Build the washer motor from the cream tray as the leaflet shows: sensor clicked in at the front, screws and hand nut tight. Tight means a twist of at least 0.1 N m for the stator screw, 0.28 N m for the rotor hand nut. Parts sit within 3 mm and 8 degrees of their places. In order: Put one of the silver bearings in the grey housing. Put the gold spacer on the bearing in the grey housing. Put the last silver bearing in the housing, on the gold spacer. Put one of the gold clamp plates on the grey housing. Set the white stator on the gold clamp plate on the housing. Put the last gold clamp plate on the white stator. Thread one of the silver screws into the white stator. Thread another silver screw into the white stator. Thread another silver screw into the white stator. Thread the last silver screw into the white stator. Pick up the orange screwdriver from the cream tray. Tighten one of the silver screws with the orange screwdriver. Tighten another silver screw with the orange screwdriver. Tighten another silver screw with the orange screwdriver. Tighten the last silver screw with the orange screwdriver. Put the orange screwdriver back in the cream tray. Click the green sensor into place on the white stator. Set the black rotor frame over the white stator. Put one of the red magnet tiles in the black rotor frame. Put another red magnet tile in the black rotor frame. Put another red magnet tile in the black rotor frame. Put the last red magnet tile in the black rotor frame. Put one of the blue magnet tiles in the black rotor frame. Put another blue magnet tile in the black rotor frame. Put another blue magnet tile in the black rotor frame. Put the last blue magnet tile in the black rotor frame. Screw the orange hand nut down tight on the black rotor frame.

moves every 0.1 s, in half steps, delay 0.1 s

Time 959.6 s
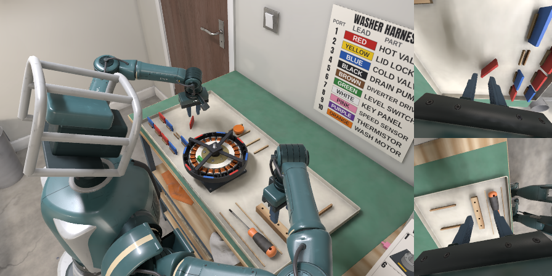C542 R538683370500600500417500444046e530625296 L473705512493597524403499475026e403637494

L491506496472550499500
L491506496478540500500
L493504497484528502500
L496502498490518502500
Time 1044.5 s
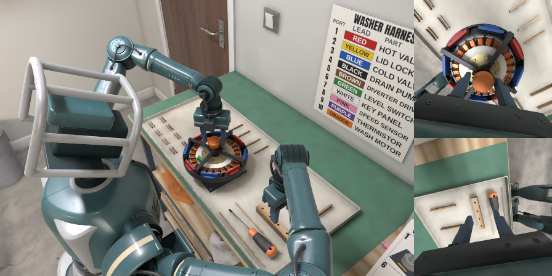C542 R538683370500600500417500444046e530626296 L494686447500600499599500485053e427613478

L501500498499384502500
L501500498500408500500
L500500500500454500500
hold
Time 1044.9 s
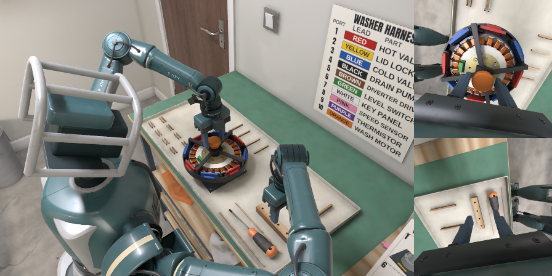C542 R538683370500600500417500444046e530626296 L494687446500600499580500559053e427607473

hold
hold
L500500500500502500460
L500500500500500500460
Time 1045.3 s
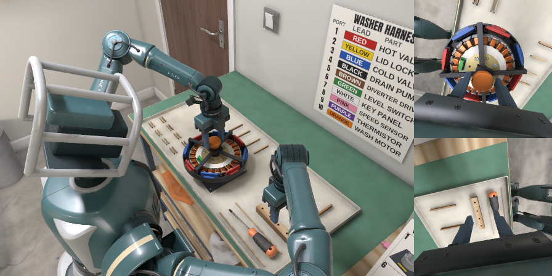C542 R538683370500600500417500444046e530626296 L494686447500600499577500564053e427606472

L500500500500500500460
L502500501500500500490
L502500501500500500490
L502500501500500500490
L502502501500526500500
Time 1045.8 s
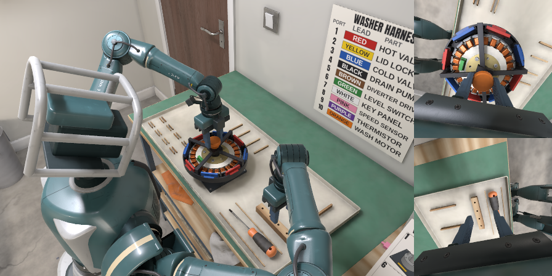C542 R538683370500600500417500444046e530626296 L493686447500600499577500564042e427606472

L502502501500572500500
L502502501500604500500
L503502499500616500500
L501502498500618500500
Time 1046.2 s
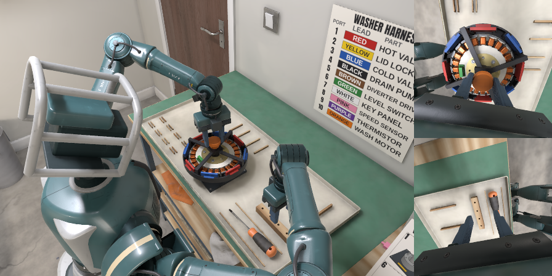C542 R538683370500600500417500444046e530626296 L494686447500600499597501525042e428610475

L501502498500618500500e505524515
L501502498500618500500
L499502497500616500500
L499502497500616500500
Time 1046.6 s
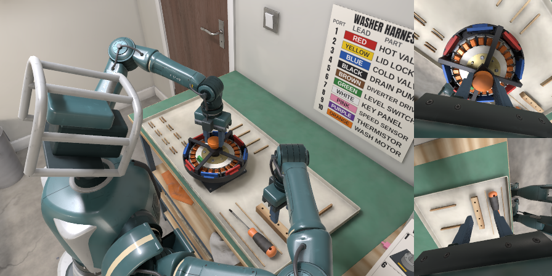C542 R538683370500600500417500444046e530626296 L494686446499600500582501443042e428616479

L497502497498618499500e502524512
L497502497498618499500
L497502497500618500500
L494502498499618502500
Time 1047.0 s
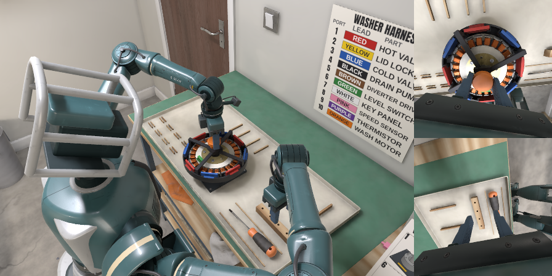C542 R538683370500600500417500444046e530626296 L494686446499600501511501401042e429621482

L494502498497618501500e500520511
L494502499497616501500
L494502499499618502500
L493502501499618502500
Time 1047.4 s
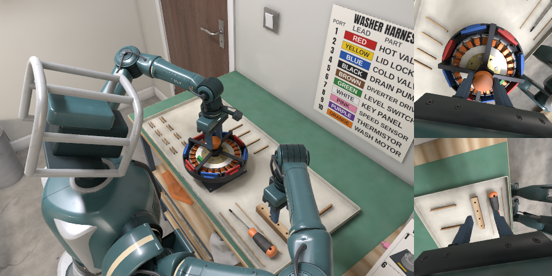C542 R538683370500600500417500444046e530626296 L494686446500600501432501426042e429625484

L493502501499618502500e496518509
L493502501499618502500
L494502504499618502500
L494504504499618502500e499516506
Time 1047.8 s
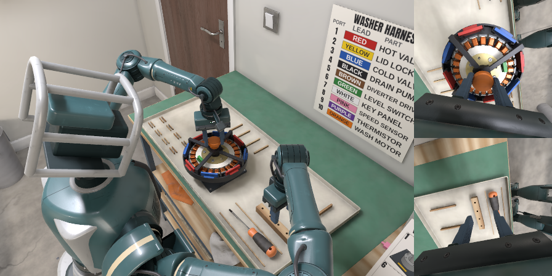C542 R538683370500600500417500444046e530626296 L494686446501600501400501503042e429630486

L494504504499616502500
L496504505499616502500
L496504505499618502500
L496504505501618503500e500516504
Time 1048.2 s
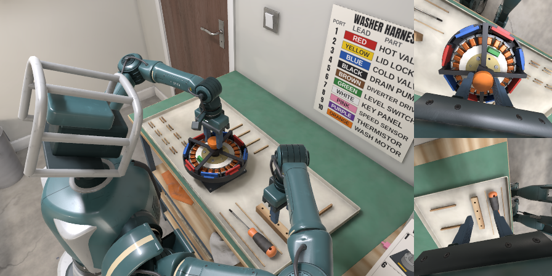C542 R538683370500600500417500444046e530625296 L494686446501600500437501578042e430633487

L498504506501616503500
L498504506499590502500
L498504506501546503500
hold
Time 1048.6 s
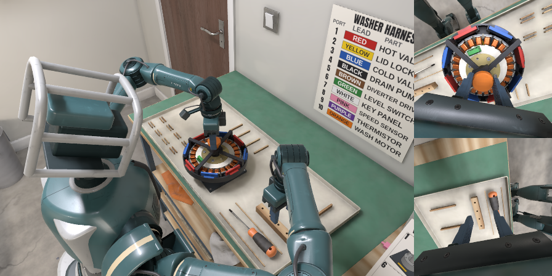C542 R538683370500600500417500444046e530626296 L494686446501600499511501599042e430637488

hold
L500500500500500500500
hold
hold
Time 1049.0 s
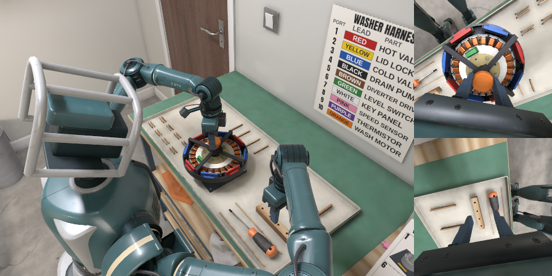C542 R538683370500600500417500444046e530626296 L494686446501600499517500599042e430637488

hold
L499500502500500500511
hold
hold
hold
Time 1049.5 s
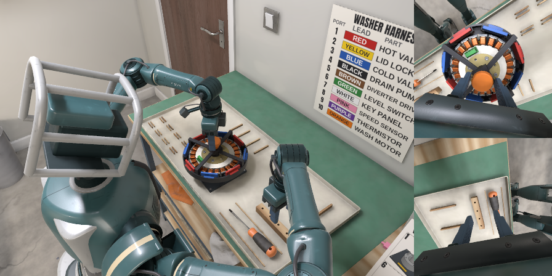C542 R538683370500600500417500444046e530626296 L494687446501600499517500599053e430637488

L500500500500496500500
L500502500502462501500
L499502502501416503500
L499502502502390501500
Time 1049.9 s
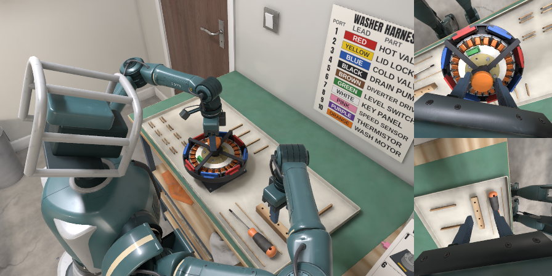C542 R538683370500600500417500444046e530626296 L493687446501600500497500600053e430637488

L501500503500384500500e494482498
L499500502500384500500
L499498502500384500500
L500500500500386500500e498484495
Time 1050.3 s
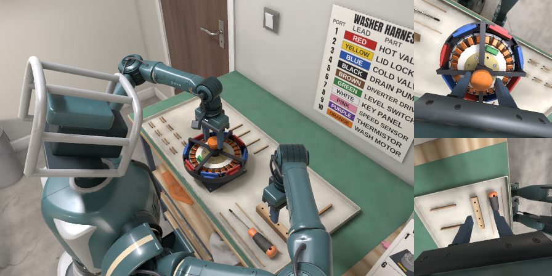C542 R538683370500600500417500444046e530626296 L493687447500600501423500564053e430634487

L500500500502384501500
L499500502502384501500
L499500502500384500500e498482495
L500500500501384498500
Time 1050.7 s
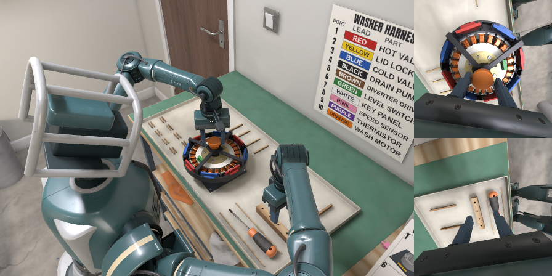C542 R538683370500600500417500444046e530626296 L493687447499600501401499485053e429631486

L500500500503384499500
L500500500500384500500
L500498500500384500500e497478492
L498500499500384500500
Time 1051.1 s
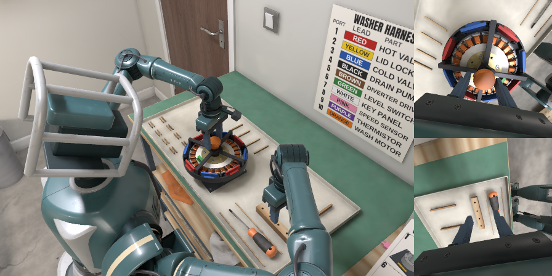C542 R538683370500600500417500444046e530626296 L493687447499600500447500415053e429627485

L501500498501384498500
L500500500500384500500e498476488
L500500500500384500500
L500498500502384501500
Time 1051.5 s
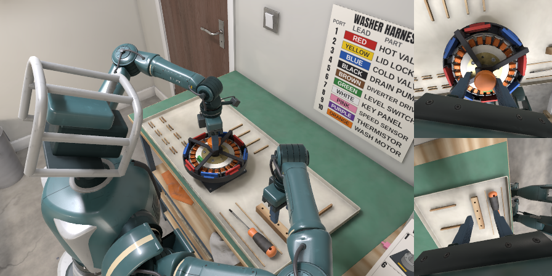C542 R538683370500600500417500444046e530626296 L493687447499600500529500404053e428622483

L501500498502384501500
L501500498501384498500
L500500500501384498500e496472483
L500500500500384500500
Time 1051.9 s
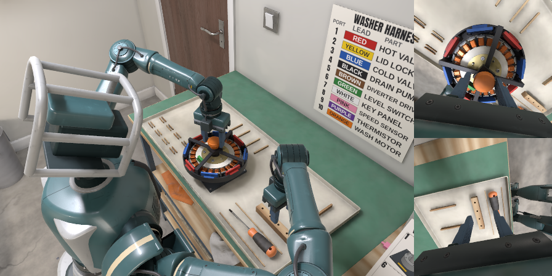C542 R538683370500600500417500444046e530626296 L493687447500600500591500459053e428618481

L500498500500384500500
L500498500500384500500
L500500500500388500500e501468477
L502500501500422500500
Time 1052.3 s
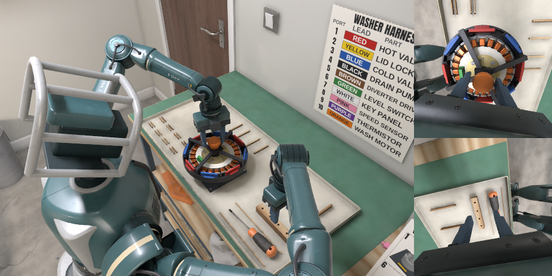C542 R538683370500600500417500444046e530626296 L493687447500600500591500542053e427612477

L500500500502468501500
L500500500
hold
L500500500500500500460
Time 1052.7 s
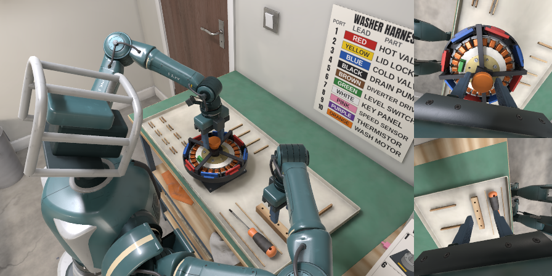C542 R538683370500600500417500444046e530626296 L493687447500600501578500563053e427608474

L500500500500500500460
L500500500500500500460
L502500501500500500460
L502500501500504500490
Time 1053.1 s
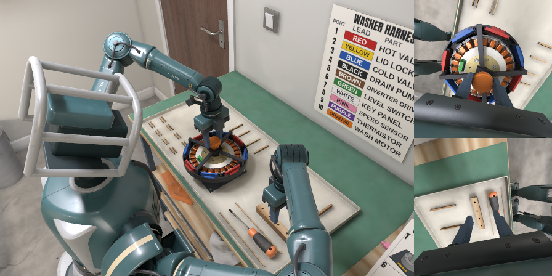C542 R538683370500600500417500444046e530626296 L493687447499600501578500563042e427608474

L502500501498540499490
L502500501498584499490
L502500501500610500500
L503500499500616500500
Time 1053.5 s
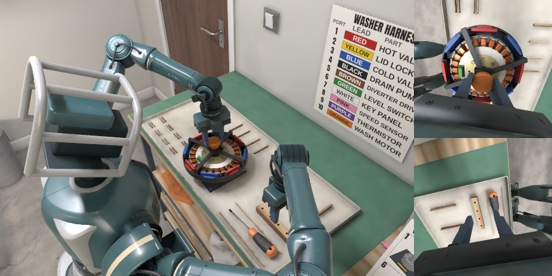C542 R538683370500600500417500444046e530626296 L493687447500600500596500527042e427611476

L503500499498616499500
L503500497498618499500e503524514
L502500496498618499500
L502502496498618499500
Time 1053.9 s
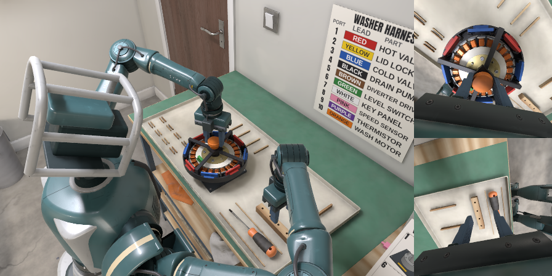C542 R538683370500600500417500444046e530626296 L494687447500600500583500445042e428617480

L500502496498616499500
L498502495498616499500
L497502497498618499500e501520509
L495502496498616499500
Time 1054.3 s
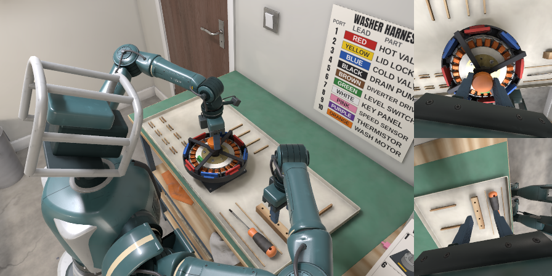C542 R538683370500600500417500444046e530626296 L495687446501600500513500401042e429623483

L495502496498618499500
L494502498497618501500
L494502498497618501500e499518508
L492502499497616501500
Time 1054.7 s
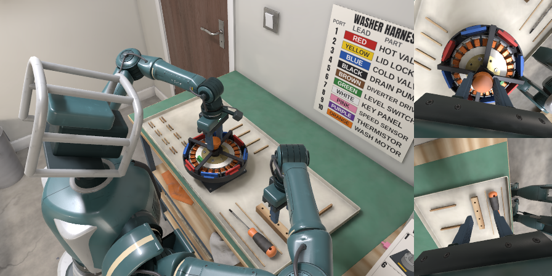C542 R538683370500600500417500444046e530626296 L494687446501600500433500426042e430627485

L491502501497616501500
L493502501497618501500
L492502503497618501500e499516506
L492502503499616502500
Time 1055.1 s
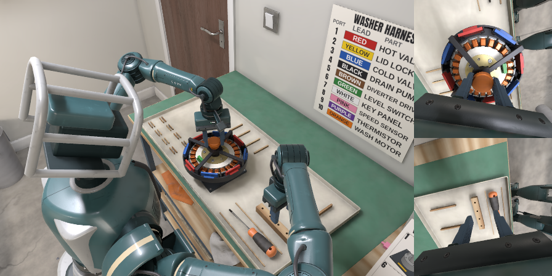C542 R538683370500600500417500444046e530626296 L494687445500600499400500503042e430631486

L494502504499616502500
L493502506499618502500
L495502507500616500500e500514504
L495502507500616500500e498510504
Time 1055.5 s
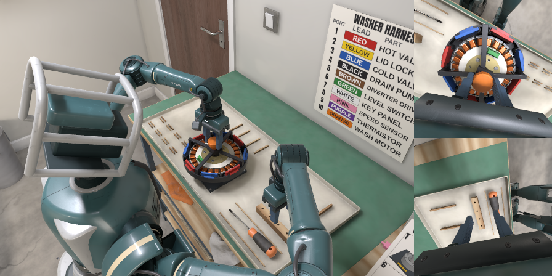C542 R538683370500600500417500444046e530626296 L493687446500600499437500577042e430635487

L497502507500616500500e501512503
L498502506500614500500e501514503
L498502506500578500500
L498502504500534500500
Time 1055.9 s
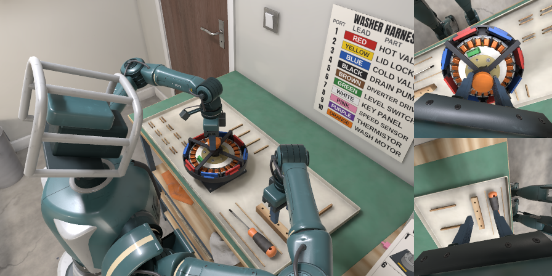C542 R538683370500600500417500444046e530626296 L493687446499600500513500599042e431637488

hold
hold
L500500500500500500500
hold
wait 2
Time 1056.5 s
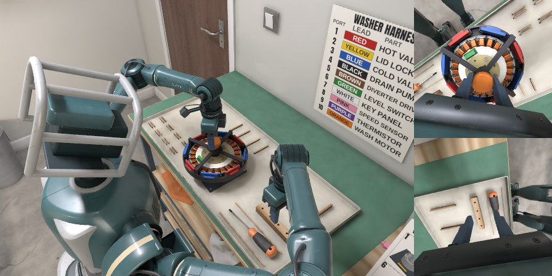C542 R538683370500600500417500444046e530626296 L493687446499600500521500598042e431638488

L499500502500500500511
hold
L500500500
hold
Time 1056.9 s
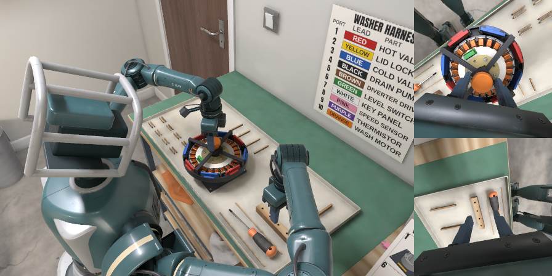C542 R538683370500600500417500444046e530626296 L493687447499600500521500598053e431638488

L501500498500498500500
L500500500500468500500
L499502502500422500500
L499502502500392500500
L500500500500384500500e497484497
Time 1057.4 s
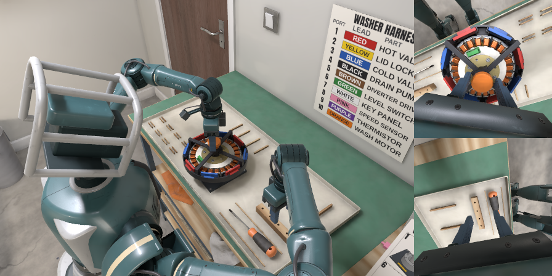C542 R538683370500600500417500444046e530626296 L493687446499600500494500600053e431637488

L501500498500384500500
L503500499500384500500
L502500501500382500500e497484497
L502500501500382500500
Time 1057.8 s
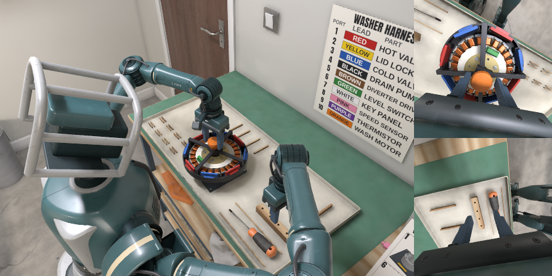C542 R538683370500600500417500444046e530626296 L493687446500600500421500562053e430635487

L500500500500384500500
L500500500500384500500e495482496
L502500501500384500500
L500498500499382502500
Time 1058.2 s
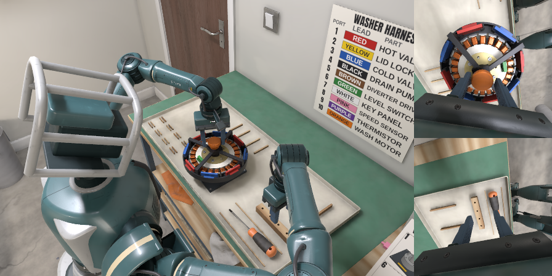C542 R538683370500600500417500444046e530626296 L493687447500600499402500481053e429631486

L499500502499384502500e496480494
L499500502502384501500
L500500500502384501500
L500500500500384500500
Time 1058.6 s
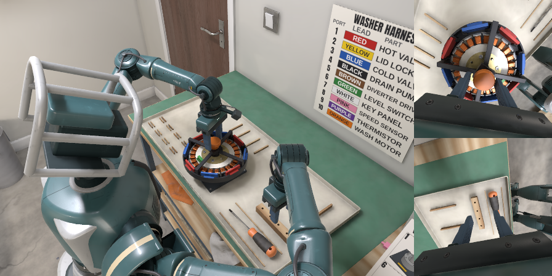C542 R538683370500600500417500444046e530626296 L493687447500600499451499413053e428627485

L500500500500382500500e496476490
L500500500500382500500
L500498500502384501500
L500498500499384502500
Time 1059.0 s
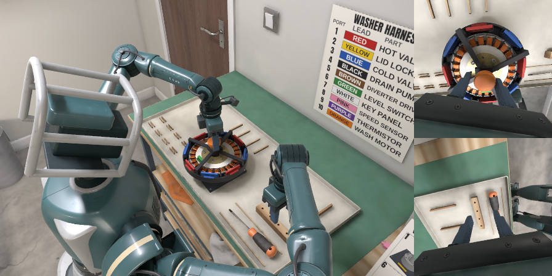C542 R538683370500600500417500444046e530626296 L493687447500600500534499406053e428623483

L500500500499384502500e499472487
L500500500500382500500
L500500500502382501500
L500500500499384502500
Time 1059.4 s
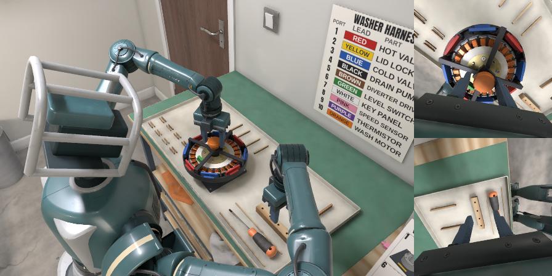C542 R538683370500600500417500444046e530625296 L493687447500600500593500465053e427617481

L501498498500384500500e500472480
L501498498500384500500
L500500500500412500500
L500500500500458500500
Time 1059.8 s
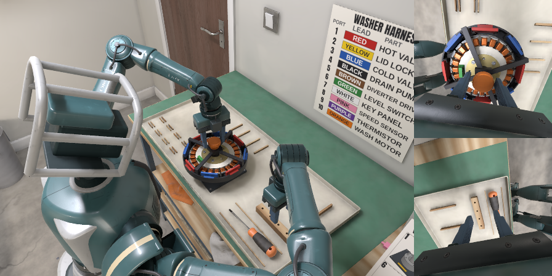C542 R538683370500600500417500444046e530626296 L493687447500600500588500547053e427612477

hold
L500500500
L500500500500502500460
L500500500500502500460
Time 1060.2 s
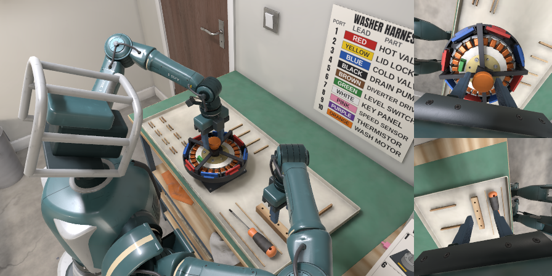C542 R538683370500600500417500444046e530626296 L493687447500600500578500563053e427610476

L500500500500500500460
L500500500500500500460
L500500500499500502490
L500500500499530502490
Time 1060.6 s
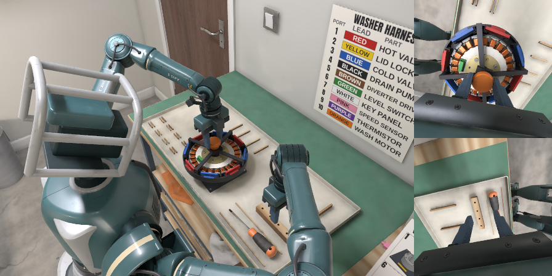C542 R538683370500600500417500444046e530626296 L493687447500600500578500563043e427611476

L502500501500576500490
L502500501500608500500e502524516
L502502501500616500500
L500502500500616500500
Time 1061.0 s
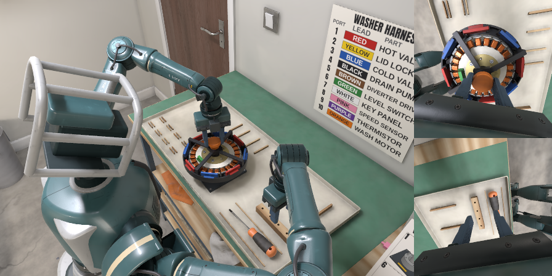C542 R538683370500600500417500444046e530626296 L494687447500600500600500510043e428614478

L500502500500618500500
L500502500500618500500e503524512
L498502499498618499500
L498502499498616499500
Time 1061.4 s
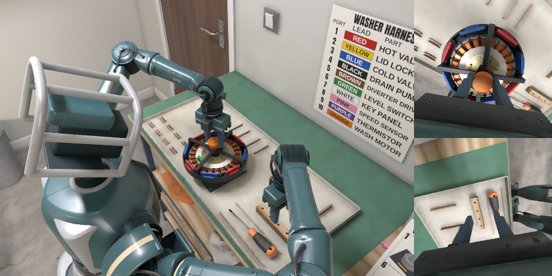C542 R538683370500600500417500444046e530626296 L494687447500600500572500431043e428620481

L498502499498618499500
L498502499498618499500e503520508
L496502498498618499500
L496502500497618501500
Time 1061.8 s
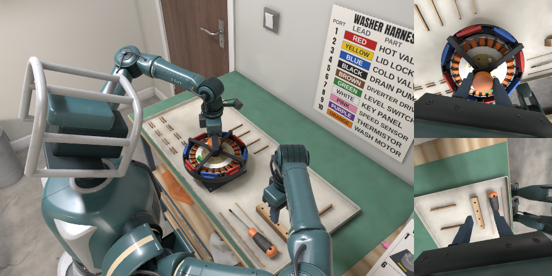C542 R538683370500600500417500444046e530626296 L494687446500600500494500400043e429624483

L496502500497618501500
L496502500497618501500e499518508
L495502502497618501500
L495502502497618501500
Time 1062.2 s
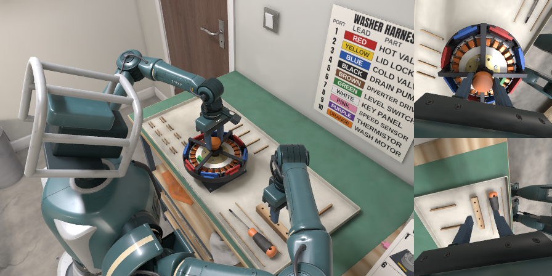C542 R538683370500600500417500444046e530626296 L494687446500600500420500440043e430629485

L495502502497618501500e499518508
L494502504497616501500
L494502504499618502500
L496502505499616502500
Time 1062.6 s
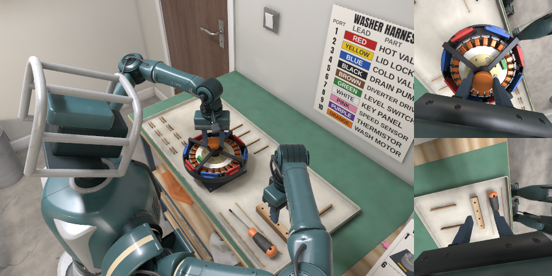C542 R538683370500600500417500444046e530626296 L494687445500600500402500521043e430632486

L496502505499618502500e500516504
L496502505499618502500
L498502506499618502500e498512504
L498502506499618502500
